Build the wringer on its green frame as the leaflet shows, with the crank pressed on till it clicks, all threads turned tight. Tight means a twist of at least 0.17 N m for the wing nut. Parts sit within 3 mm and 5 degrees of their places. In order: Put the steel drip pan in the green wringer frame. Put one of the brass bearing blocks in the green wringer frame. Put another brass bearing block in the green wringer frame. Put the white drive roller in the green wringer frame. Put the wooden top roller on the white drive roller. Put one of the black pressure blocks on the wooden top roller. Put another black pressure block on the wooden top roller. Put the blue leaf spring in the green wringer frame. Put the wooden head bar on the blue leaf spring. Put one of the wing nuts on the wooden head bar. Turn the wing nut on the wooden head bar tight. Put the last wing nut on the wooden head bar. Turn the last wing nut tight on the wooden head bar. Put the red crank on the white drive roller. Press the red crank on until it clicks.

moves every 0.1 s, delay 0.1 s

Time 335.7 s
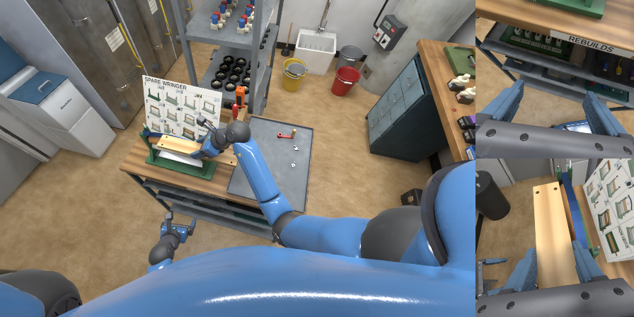C559 R454657355430569520527500596055e532646283 L440718301502574567599507489094e454641191

R459493531
R460494532
R461496532
R465502530
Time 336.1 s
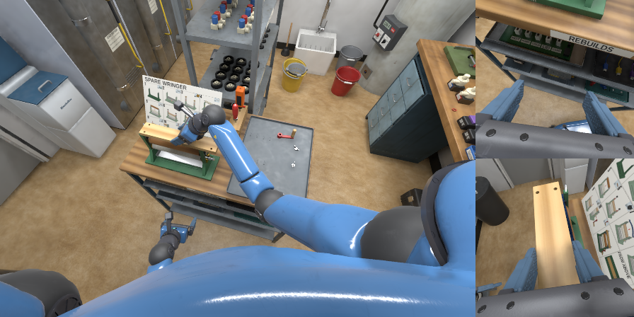C559 R437654367431569520528500596055e522639293 L440718301502574567599507489094e454641191

R472508525
R485513515
R496515505
R502510501
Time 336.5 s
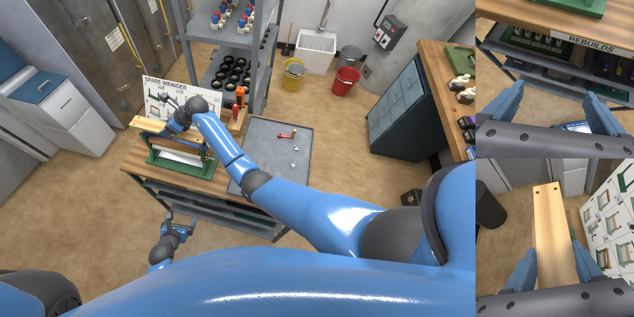C559 R425659376431569520528500596055e514629301 L440718301502574567599507489094e454641191

R502502500500500499500
hold
R500500500500500500500
hold
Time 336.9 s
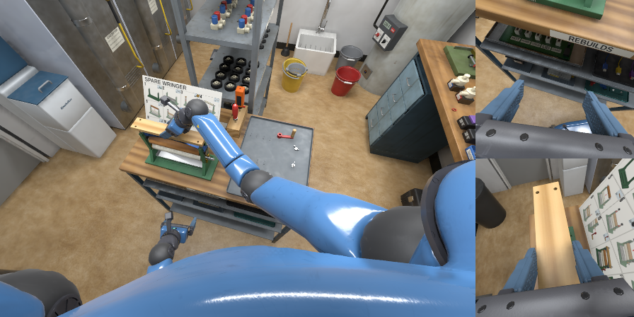C559 R425660377431570520528500596055e513629302 L440718301502574567599507489094e454641191

hold
R502500501
R503501502500500501500
R502502501
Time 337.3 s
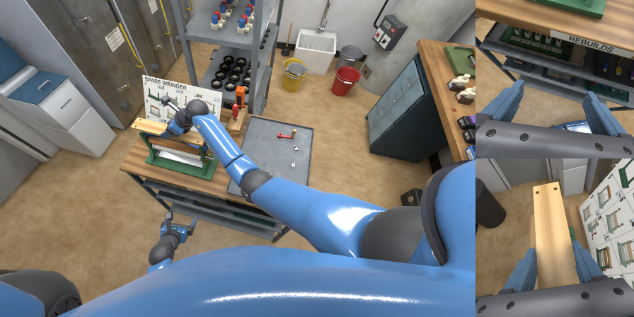C559 R425661377431570520528500596055e514629302 L440718301502574567599507489094e454641191

R501503500
R500504500
R500505500
R500505499
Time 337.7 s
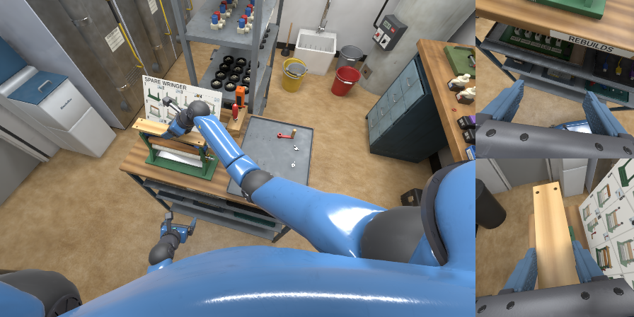C559 R426663377431569520528500596055e514629302 L440718301502574567599507489094e454641191

R501506499
R501507499
hold
hold
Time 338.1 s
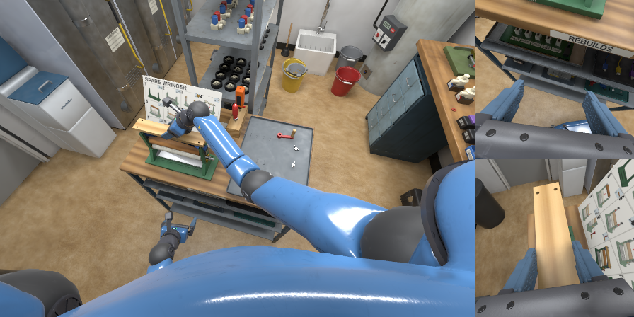C559 R425663378431569521528499596055e514629302 L440718302502574567599507489094e454641191

R500503499
R500499499
R501496499
R501492499
hold
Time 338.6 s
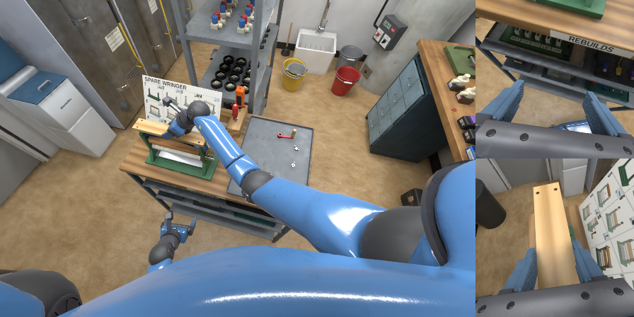C559 R426661377431569520528500596055e514630302 L440718301502574567599507489094e454641191

R500496499
hold
hold
R500500501
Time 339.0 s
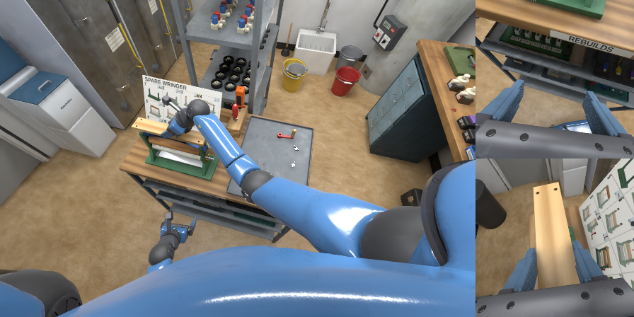C559 R426661377430569520528500596055e514629302 L440718301502574567599507489094e454641191

R500501500501499501500
R500502499
R500504499
R500504500
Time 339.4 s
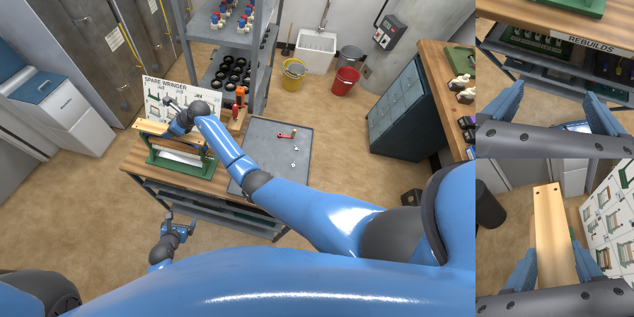C559 R426662377430568520527500596055e514630302 L440718301502574567599507489094e454641191

R501504500
R501505500
R500505500
R500503500
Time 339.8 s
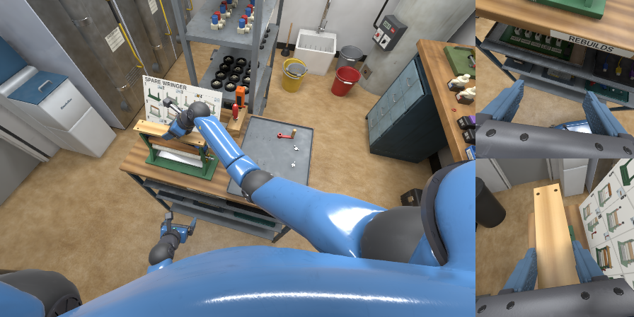C559 R426664378431569520527499596056e514629302 L440718301502574567599507489094e454641191

hold
hold
R500505500
R500509500
R500511500
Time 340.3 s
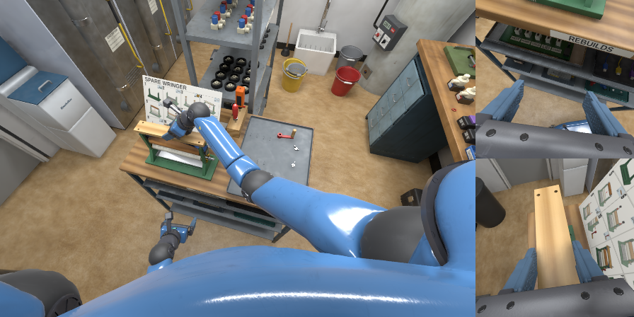C559 R425665378431569520527499596056e514630302 L440718302502574567599507489094e454641191

R501511500
R501512500
hold
hold
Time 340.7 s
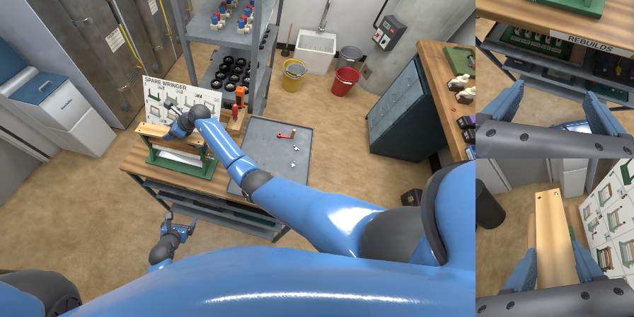C559 R425665378429568521527499596055e514630303 L440718302502574567599507489094e453641192

R501509500
R501506500
R501504500
R501501500
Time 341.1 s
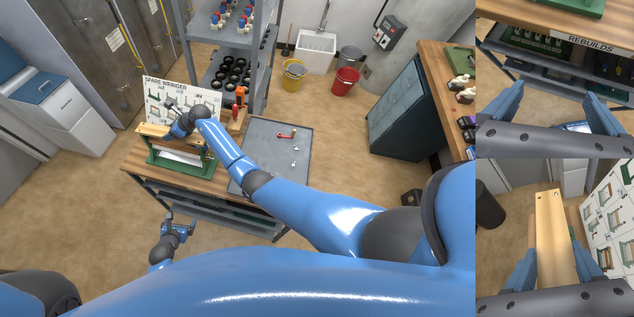C559 R425665378429568520527500596055e514630302 L440718302502574567599507489094e454641191

R501500499
R501499499500500500500
hold
hold
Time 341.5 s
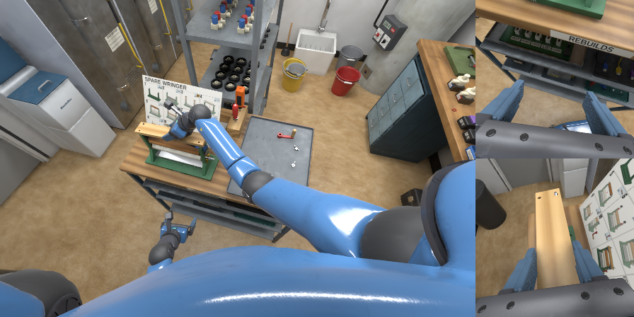C559 R426665377429568520527500596055e515630301 L440718301502574567599507489094e454641191

R501498499
R501498498500501500500
R501499498500501501500
R501500499
R501501500500499502500
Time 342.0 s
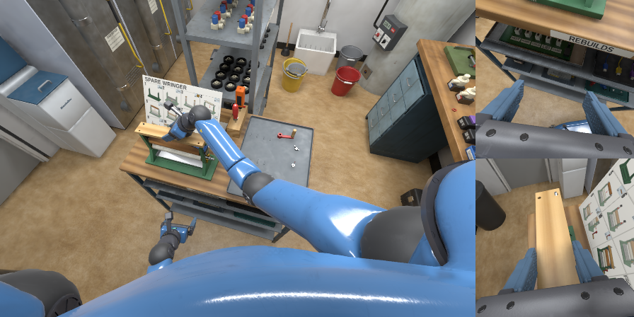C559 R426665377429567521528500596055e515631301 L440718301502574567599507489094e454641191

R502501500501500502500
hold
R501498500500500500500
hold
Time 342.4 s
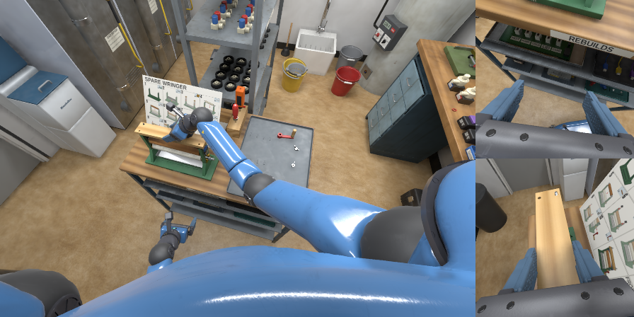C559 R426666377428566521528500596055e516631300 L440718301502574567599507489094e454641191

hold
R501499500501500501500
R502500500
R502501500501500501500
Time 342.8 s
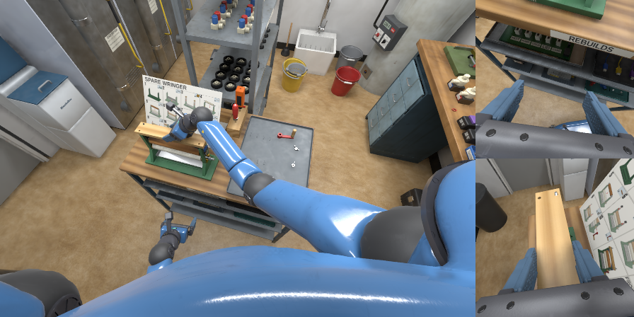C559 R426666377427565521528500596055e516631300 L440718301502574567599507489094e454641191

R501501499501500501500
R501501499500500502500
R502501500500500502500
R502501500501500502500
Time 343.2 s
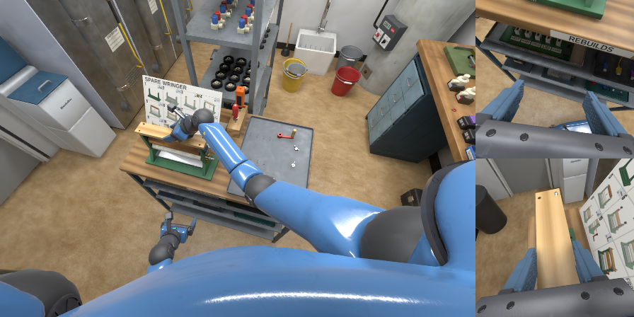C559 R426667377425563522528500596055e517632300 L440718301502574567599507489094e454641191

R502501500
R501501499500500501500
R501501499
hold
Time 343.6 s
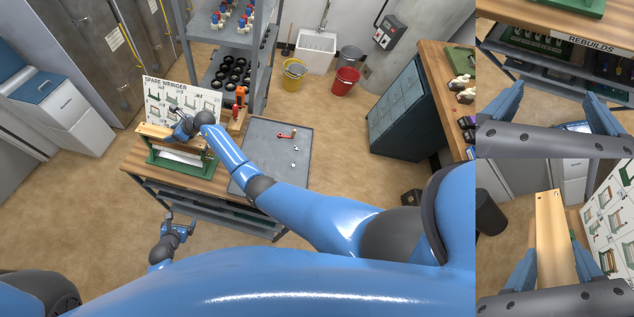C559 R426668377424561522528500596055e517633299 L440718301502574567599507489094e454641191

hold
R501501500500500500511
hold
hold
hold
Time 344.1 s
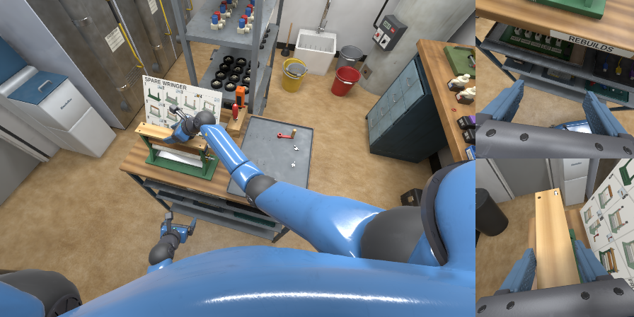C559 R426668377424562522528500596066e517633300 L440718301502574567599507489094e454641191

R502494499
R505484498
R511474498503501503500
R519466498507502507500
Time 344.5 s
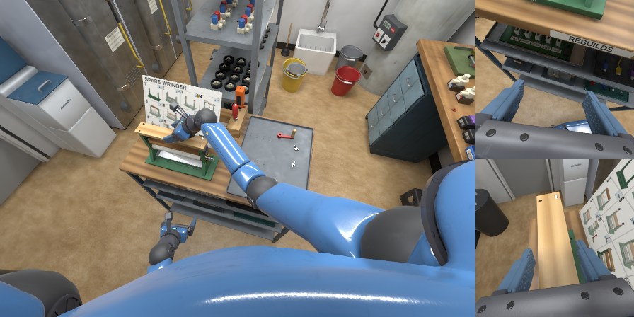C559 R428663377424561523528499596066e518633299 L440718301502574567599507489094e454641191

R531471500510504512500
R546487503512507517500
R555500505512511522500
R556504506512516526500
